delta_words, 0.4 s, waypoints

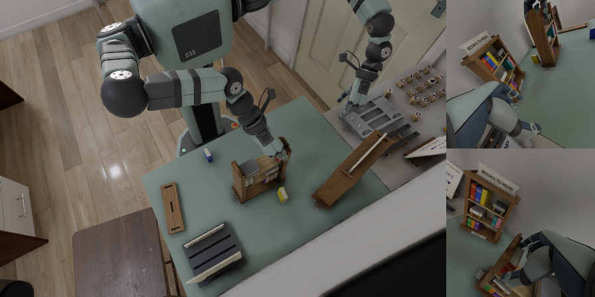R 101 673 335, 27 95 14, 47 -1 -88, 38, tips 12 5 105, 13 73 105, 5 37 58, -8 34 53. L 343 749 525, -30 95 4, 14 1 99, 38, tips 13 -5 105, 13 -73 105, 5 -37 62, -8 -34 55. Base. Camera 891, -8 89 46, 100 9 0

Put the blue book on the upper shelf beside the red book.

R left 5 up 15 near 1 tipaway 0t500500500i500500500m500500504r500500503 L right 0 open 1t500500500i500500500m500500500r500500499 B500500500
